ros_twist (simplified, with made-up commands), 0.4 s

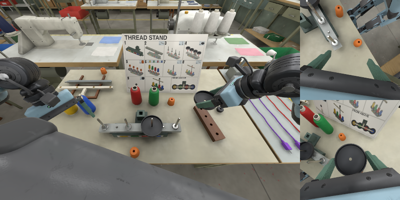R 512 -126 903, 27 42 -87, 85 -53 1, 91. L 272 322 872, -17 -37 -91, -90 44 -1, 109. Base. Head 17 53. Camera 210 22 1221, 57 17 -80, 29 -96 0

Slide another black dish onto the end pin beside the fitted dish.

right_twist: {linear: {x: -0.179, y: 0.145, z: 0.046}, angular: {x: 0.00, y: 0.00, z: 0.12}}
right_gripper: {position: 0.076}
left_twist: {linear: {x: -0.087, y: 0.219, z: -0.032}, angular: {x: 0.07, y: -0.02, z: 0.26}}
left_gripper: {position: 0.109}
cmd_vel: {linear: {x: 0.000, y: 0.000}, angular: {z: 0.000}}
head: {pan: 0.00, tilt: 0.00}
